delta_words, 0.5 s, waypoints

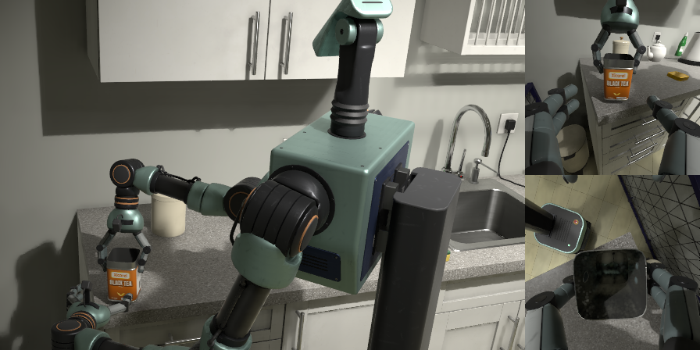R -291 850 1417, -1 96 -28, -100 1 5, 67, tips 0 -44 145, 12 40 146, -12 40 147. L -310 850 1278, 5 18 98, 100 0 -6, 98, tips 0 58 146, 12 -57 147, -12 -57 146. Camera 950, 3 38 93, 100 -7 0

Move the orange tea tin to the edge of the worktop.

R left 3 down 18 near 3 tipaway 0 close 15t500536491i500471494m500470494 L right 0 tipaway 0 open 1t500500500i500500500m500500500
